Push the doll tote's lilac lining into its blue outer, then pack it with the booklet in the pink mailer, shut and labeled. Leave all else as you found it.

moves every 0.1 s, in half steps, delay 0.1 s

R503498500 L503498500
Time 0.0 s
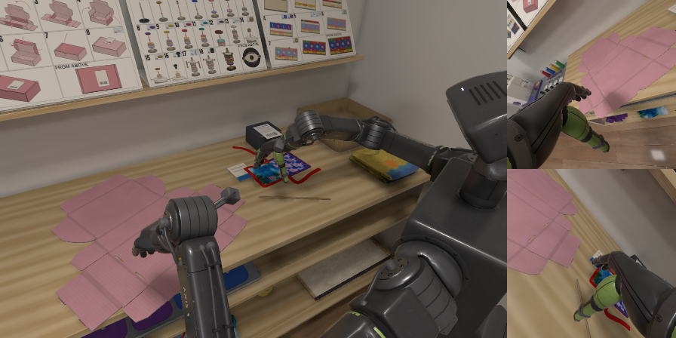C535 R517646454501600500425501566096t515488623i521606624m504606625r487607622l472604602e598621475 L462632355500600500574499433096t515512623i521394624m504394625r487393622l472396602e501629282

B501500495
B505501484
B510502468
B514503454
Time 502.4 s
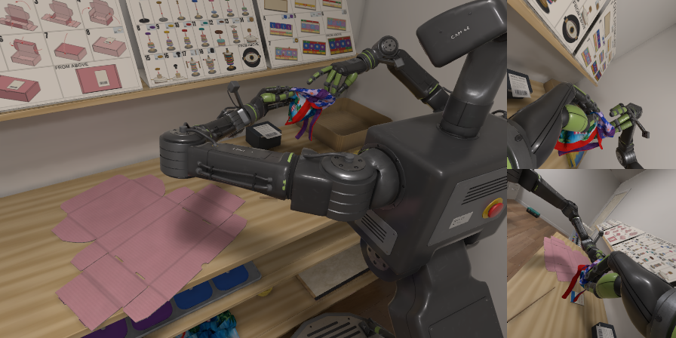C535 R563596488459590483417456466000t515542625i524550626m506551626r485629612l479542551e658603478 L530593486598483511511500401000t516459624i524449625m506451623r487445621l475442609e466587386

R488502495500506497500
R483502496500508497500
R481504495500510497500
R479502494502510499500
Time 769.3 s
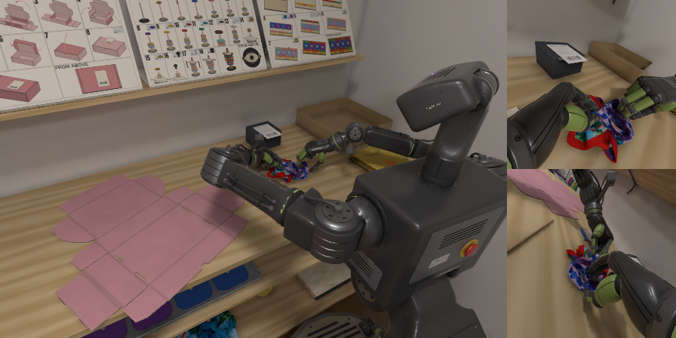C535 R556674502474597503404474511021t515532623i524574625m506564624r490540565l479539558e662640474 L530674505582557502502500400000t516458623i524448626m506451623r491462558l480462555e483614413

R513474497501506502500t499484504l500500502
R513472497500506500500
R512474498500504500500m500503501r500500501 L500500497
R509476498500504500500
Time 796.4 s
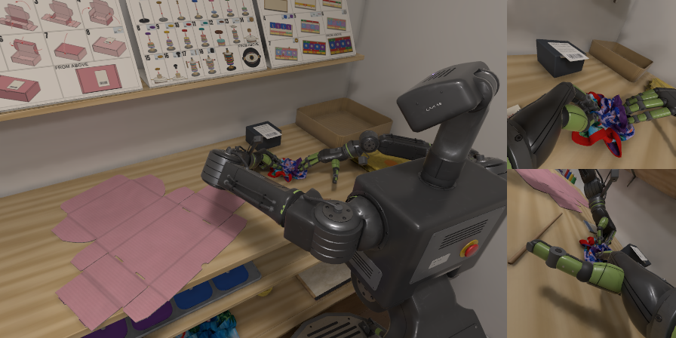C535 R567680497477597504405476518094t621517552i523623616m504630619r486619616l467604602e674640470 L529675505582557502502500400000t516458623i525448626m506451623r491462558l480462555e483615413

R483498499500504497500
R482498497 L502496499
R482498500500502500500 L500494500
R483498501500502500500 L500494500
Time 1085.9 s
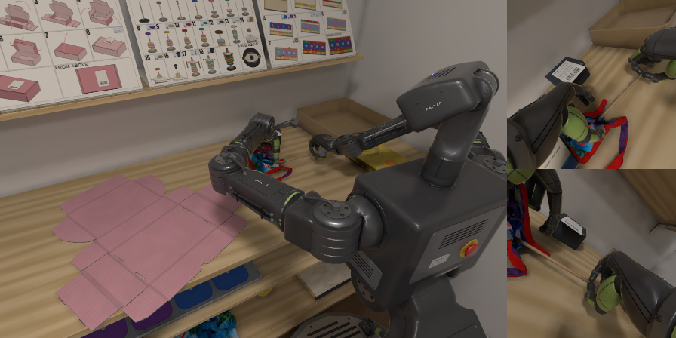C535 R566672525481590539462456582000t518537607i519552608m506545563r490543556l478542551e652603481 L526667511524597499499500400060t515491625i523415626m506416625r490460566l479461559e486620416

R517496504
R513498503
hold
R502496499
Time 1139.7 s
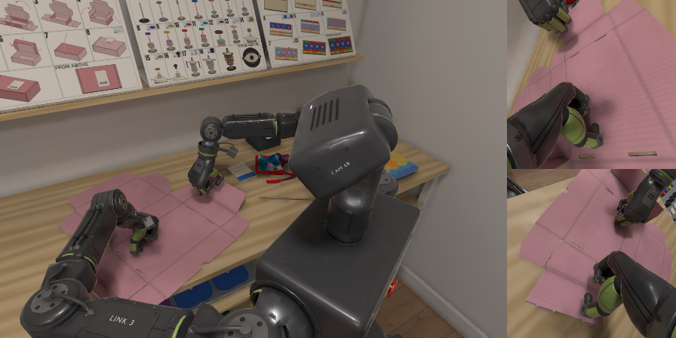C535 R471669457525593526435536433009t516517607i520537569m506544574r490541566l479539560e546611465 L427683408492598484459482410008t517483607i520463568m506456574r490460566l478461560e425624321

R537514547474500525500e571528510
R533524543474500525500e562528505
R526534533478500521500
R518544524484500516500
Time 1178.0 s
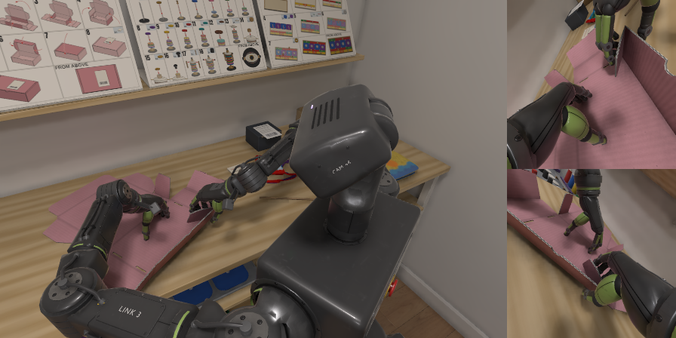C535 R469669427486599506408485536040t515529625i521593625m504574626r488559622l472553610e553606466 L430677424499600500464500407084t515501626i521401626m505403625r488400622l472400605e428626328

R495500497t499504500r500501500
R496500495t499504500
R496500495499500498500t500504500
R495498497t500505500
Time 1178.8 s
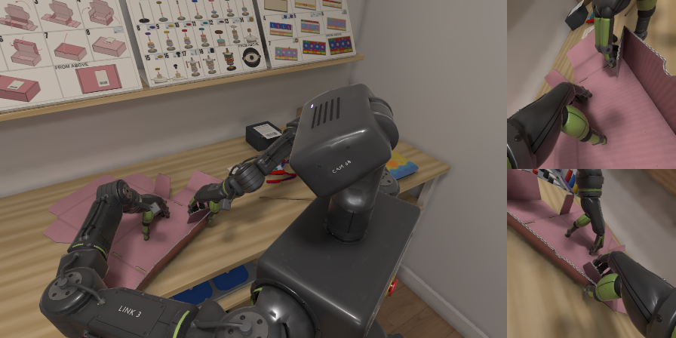C535 R468669426486599505408485536027t515540624i521590626m504574625r487570622l471562611e551605466 L430677424499600500464500407084t515501626i521401626m505403625r488400622l472400605e428626328

Rt503517492i500490500
R497496500t500503500i500497499m500492498r500498500l501500499
Ri500499500m500490498l500496500
Rt500502500i500499499m500490497
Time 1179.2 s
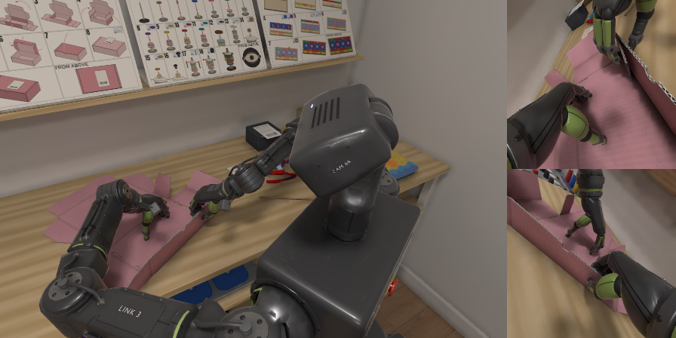C535 R467669426486599505408485536008t516550620i521578626m504568625r488575621l472577609e551605466 L430677424499600500464500407084t515501626i521401626m505403625r488400622l472400605e428626328

Rt500506498i500498499m500491497r500498500l500497500
Rt500508498r500498500
Rt500505499m500495499r500499500
Rt500500499i500501501m500499500r500501500l500501500
Rt500497500i500503501m500501500r500503500l500503500
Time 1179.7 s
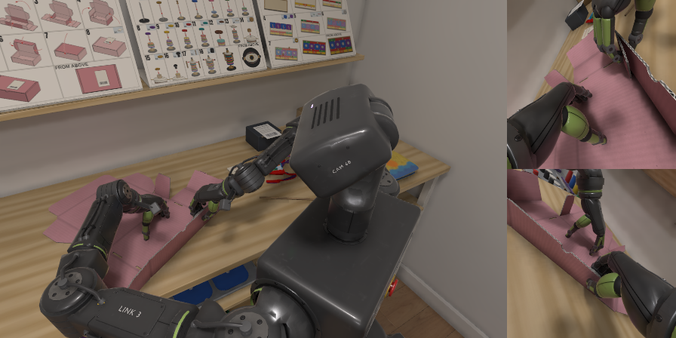C535 R467669426486599505408485536006t516550621i521576625m504568625r488573621l472574609e551605466 L430677424499600500464500407084t515501626i521401626m505403625r488400622l472400605e428626328

Rt500495500i500505500m500503499r500505500l500506500
Rt499486502i500508500m500508500r500509500l500509500
Rt499462502i500518500m501521499r500518500l500518498
Rt499453502i500523499m501531499r500524500l500521494
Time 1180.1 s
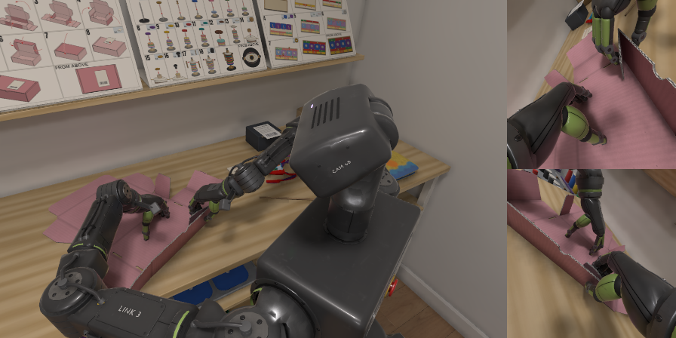C535 R467669426486599505408485536036t515532623i520588626m504579625r488585622l472587609e551605466 L430677424499600500464500407084t515501626i521401626m505403625r488400622l472400605e428626328

Rt500467501i501519498m500519500r500516500l500513496
Ri501509499m500505500r500504500l500502499
Rt500497500i500501500m500496500r500495500l500498501
Rm500497500
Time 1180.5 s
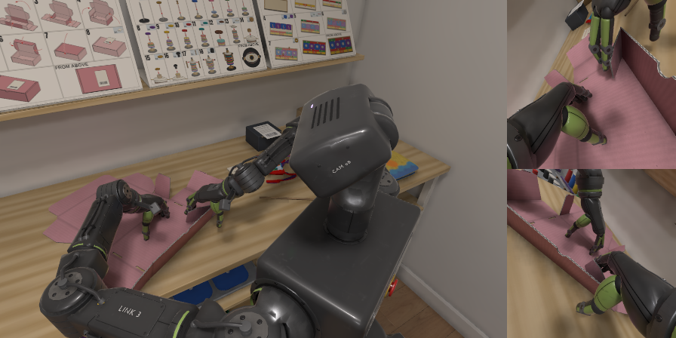C535 R467669426486599505408485536087t515500624i521606624m504597625r487599622l472598606e551605466 L430677424499600500464500407084t515501626i521401626m505403625r488400622l472400605e428626328

hold
Rr500499500
hold
R500500500
R501500502502498499500
R501498502i501500500
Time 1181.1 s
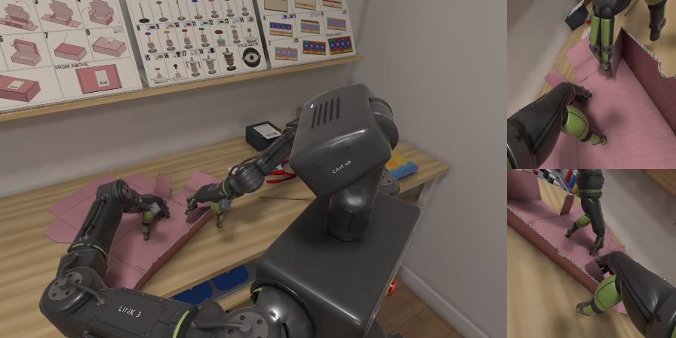C535 R467669426486599505408485536085t515499624i521605624m504595625r488595622l472596607e551605466 L430677424499600500464500407084t515501626i521401626m505403625r488400622l472400605e428626328

R503498503
R504498505500498500500
R505498506i500501500
R505498506500498500500
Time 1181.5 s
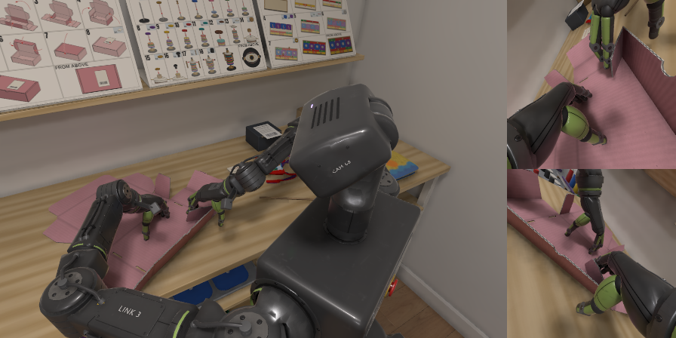C535 R469669427486599505407485535085t515499624i522604625m504595625r488595622l472596607e554605466 L430677424499600500464500407084t515501626i521401626m505403625r488400622l472400605e428626328

R504498505500498500500
R504498505500498500500
R505498506500498500500
R506496508500496500500
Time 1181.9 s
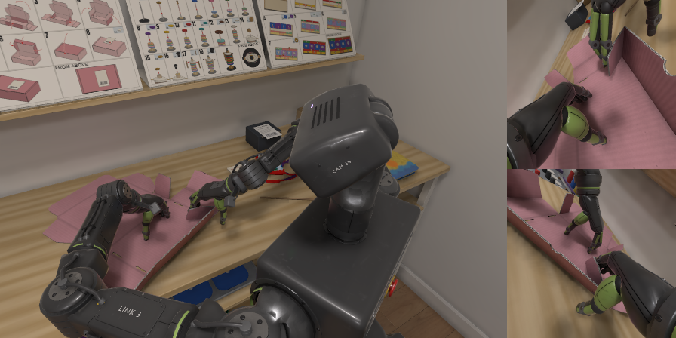C535 R470669429486599505407485534085t515499624i521605624m504595625r488595622l472596607e556605466 L430677424499600500464500407084t515501626i521401626m505403625r488400622l472400605e428626328

R508494509
R509494511500496500500
R509492514500496500500
R510488515500494500500
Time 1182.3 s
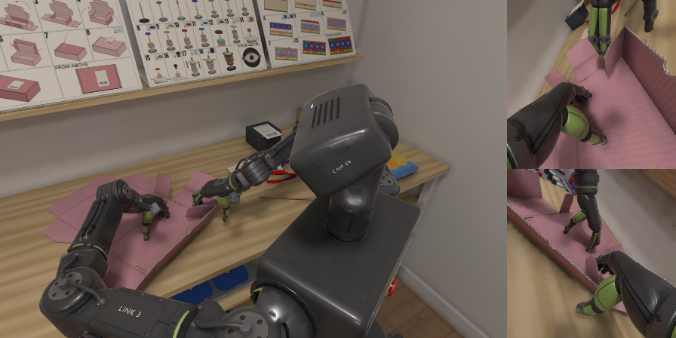C535 R472668431486599504406485531085t515499624i521605624m504595625r488595622l472596607e562605467 L430677424499600500464500407084t515501626i521401626m505403625r488400622l472400605e428626328

R510482515500492500500
R510472515500490500500
R510454515501488502500
R510442515501484502500e545472494
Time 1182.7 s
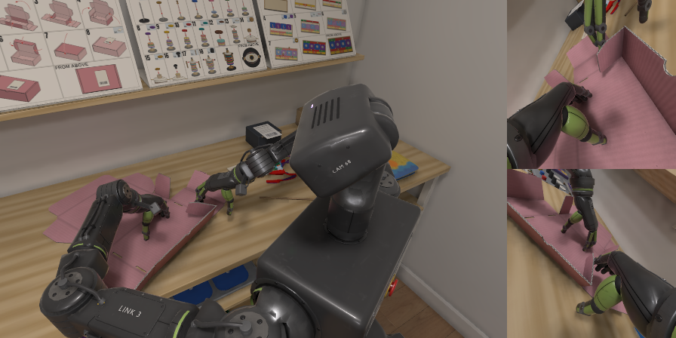C535 R474664435485599504405485526085t515499624i521605624m504595625r488595622l472596607e568603467 L430677424499600500464500407084t515501626i521401626m505403625r488400622l472400605e428626328

R509436514500482503500e545470491
R507440512500484503500i500497501
R505456509501490502500i500494501
R501472507501494502500i500493501
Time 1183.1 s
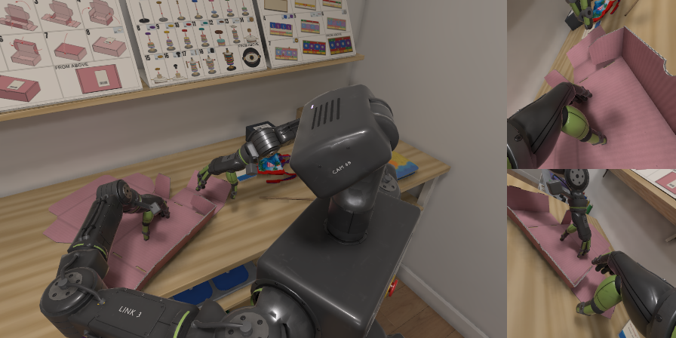C535 R477651438483599502402483514085t515500624i521605625m504595625r488595622l472596607e577598466 L430677424499600500464500407084t515501626i521401626m505403625r488400622l472400605e428626328

Ri500493500
Ri500495500
R497500497
hold
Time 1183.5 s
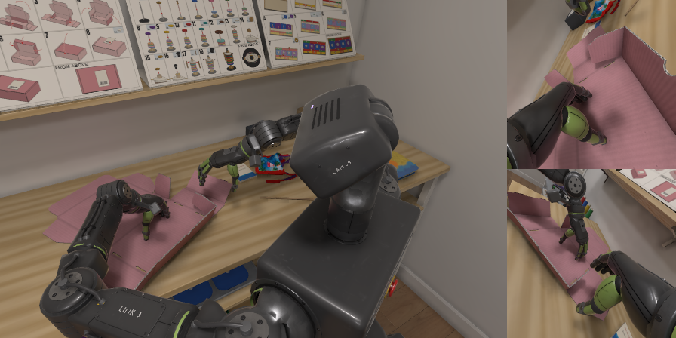C535 R477648439482598502402482511080t515500624i521594626m504595625r488595622l472596607e579597465 L430677424499600500464500407084t515501626i521401626m505403625r488400622l472400605e428626328

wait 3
R497500497
hold
R499500498
hold
Rt500503500i500497500m500496500r500497500l500497501
R500502506500496500500t500512500i500489500m500488500r500489500l500489503
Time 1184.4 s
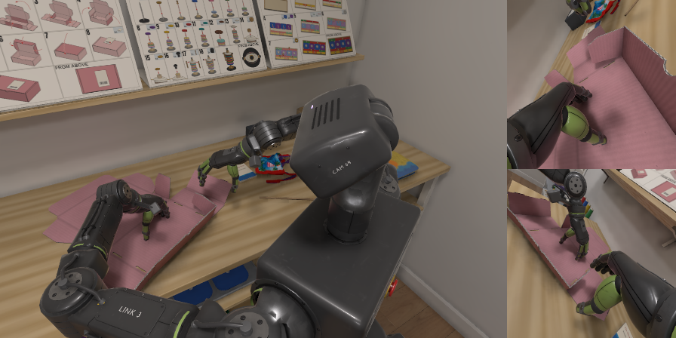C535 R477648439482598502402482511080t515500624i521594626m504595625r488595622l472596607e579597465 L430677424499600500464500407084t515501626i521401626m505403625r488400622l472400605e428626328

R500504516500490503500i500489500m500488500r500489500l500491502
R500508531498482507500t500511500i500489500m500488500r500489500l500486501
R502510546498476510500t500510500i500490500m500490500r500489500l500495500
R503512553496472511500t500508500i500495500m500495500r500495500l500496500
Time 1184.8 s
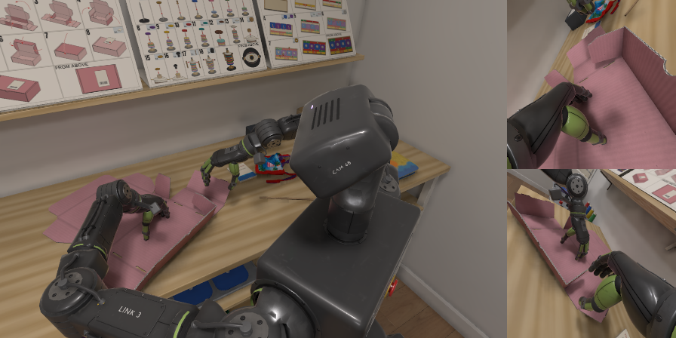C535 R477650445478598498402478499049t515514625i521579626m504578625r488580622l472580609e584600465 L430677424499600500464500407084t515501626i521401626m505403625r488400622l472400605e428626328

R501514557496472511500t500502500i500496500m500496500r500495500l500497500
R501514560497472513500m499500500
R502514558497470513500t500507499i500494499m500497500
R503514560497468513500t500501500i500498500m500499500
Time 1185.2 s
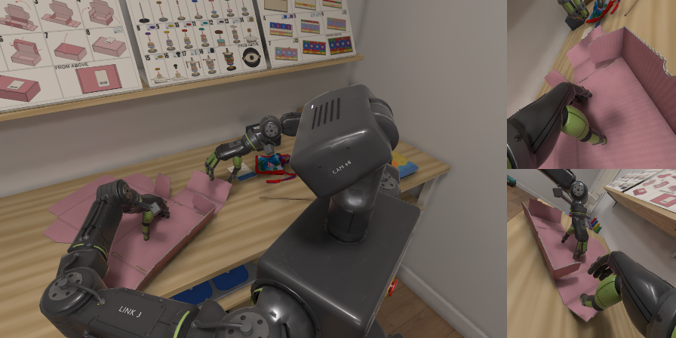C535 R478653458471595489407469479041t515518624i521574625m504575625r488575622l472577609e588607465 L430677424499600500464500407084t515501626i521401626m505403625r488400622l472400605e428626328

R502514558497468513500t500501500i500501500
R499514558497468513500i500502500
R499514558497468513500
R501514557497468513500e453540506
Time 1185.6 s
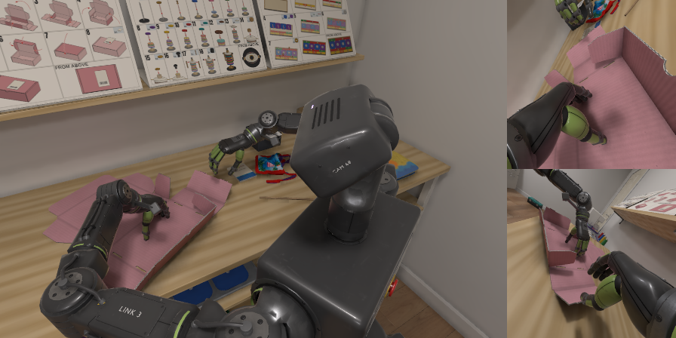C535 R478656471466591479418460459039t515520624i521574625m504574625r488575622l472577609e582614466 L430677424499600500464500407084t515501626i521401626m505403625r488400622l472400605e428626328

R501514554497470513500e444542505
R500512544499478508500e452532502
R500506528500486506500
R500504516500492503500
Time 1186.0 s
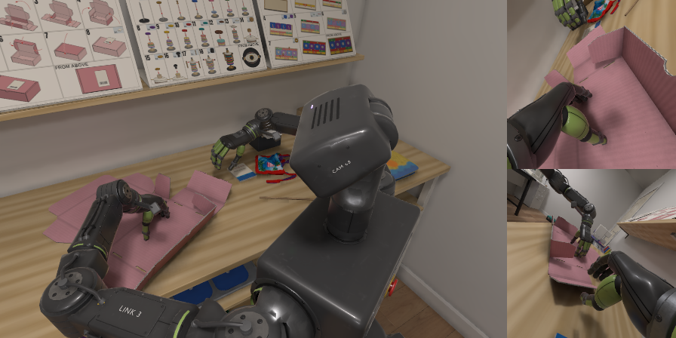C535 R479659479463588471429453447039t515520624i521574625m504574625r488575622l472577609e573620467 L430677424499600500464500407084t515501625i521401626m505403625r488400622l472400605e428626328

hold
R499498498
hold
hold
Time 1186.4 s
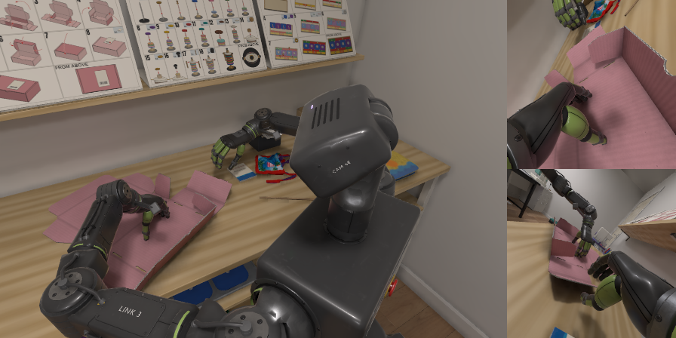C535 R479659481463588470431453445039t515520624i521574625m504574625r488575622l472577609e570621467 L430677424499600500464500407084t515501625i521401626m505403625r488400622l472400605e428626328

hold
R502498496 L498526488
R505500491500498500500 L501526486502502499500
R513500484e517514499 L506526485502504499500
R517500480 L509526482500506497500
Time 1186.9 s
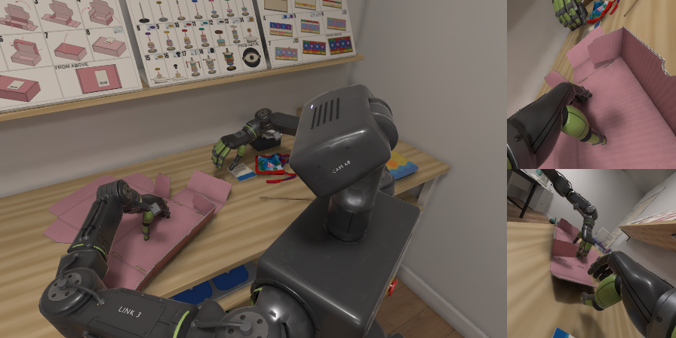C535 R480659479463588470432453445039t515520624i521574625m504574625r488575622l472577609e572623467 L430677424499600501463500407085t513501625i521401626m504402625r488400622l472400605e428626328

R522502479500498500500 L512524480500506497500
R523500478e530510496 L515524480500508497500
R522500476500498500500 L516524479500508497500t505503500i500501500
R522502476 L516522479500506497500t507502500m501501501
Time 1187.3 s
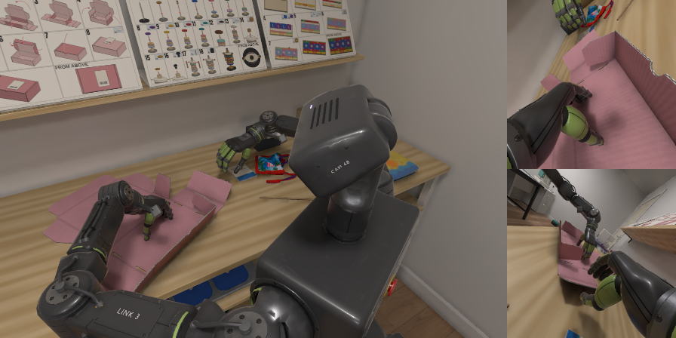C535 R485660475464588470432453444039t515520624i521574625m504574625r488575622l472577609e577624466 L432677423499600501459500409085t508501625i521401626m503400624r488400622l472400605e428627327

R522500476500498500500 L517522480499506496500i500502500m501502501
R523500478500496500500 L519520482497508497500t508498501
R522500479 L519520482497508497500t508498501
R519500479500498500500 L520520483497506497500t507499501
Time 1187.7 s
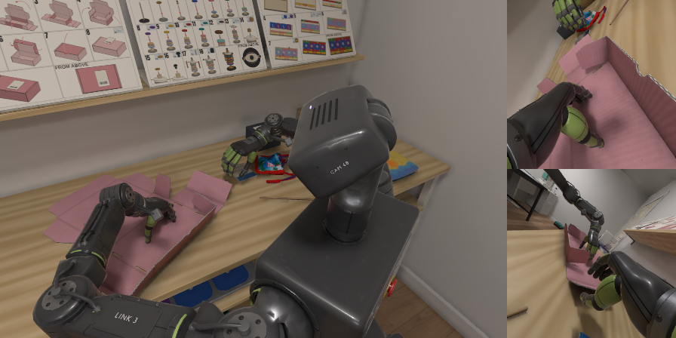C535 R489660470464588469433453442039t515520624i521574625m504574625r488575622l472577609e584624465 L435677421499600502455501411088t508504624i521402626m502399624r488400622l472400605e427628325

R516500484 L516518484497504497500
R509500489 L512518487t507499501i500499500
R505500493 Lt507499501
hold
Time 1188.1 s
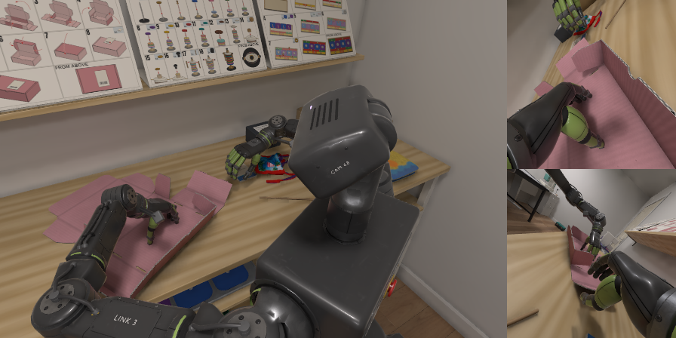C535 R492661468464588469434453442039t515520624i521574625m504574625r488575622l472577609e588623464 L437677420499600502453501412089t508505624i520402626m503400624r488400622l472400605e427628324

L506518492496502498500t507499501
Lm501501501
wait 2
Lm502501501
hold
R502496499
hold
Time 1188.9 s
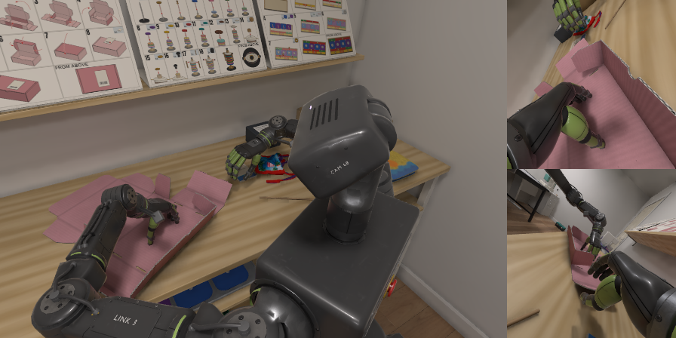C535 R492661468464588469434453442039t515520624i521574625m504574625r488575622l472577609e588623464 L437677420499600502452501412089t510506624i520402626m502400624r488400622l472400605e427628324

hold
hold
R491500502500498500500t500505500i500496500m500495500r500495500l500495500
R482502507500496500500
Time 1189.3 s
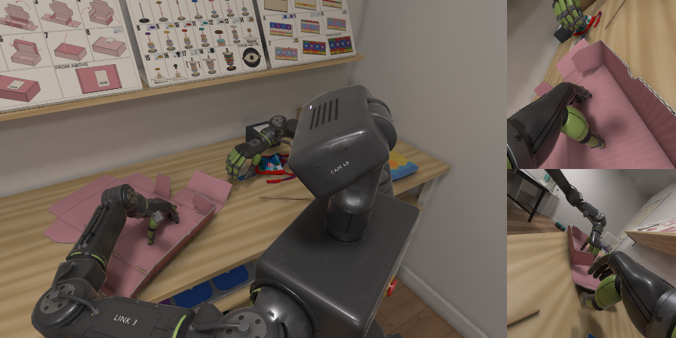C535 R492661468464588468434452442038t515520624i521573625m504573625r488574622l472576609e587624464 L437677420499600502452501412089t510506624i520402626m502400624r488400622l472400605e427628324

R470506514498494501500t500501500i500501500m500501500
R460508521498492501500t500508498i500496499m500499499 Lt505498501
R454510523498492501500t499500500i500501500m500500501
R451510523500492503500t500508499i500496500m500497500
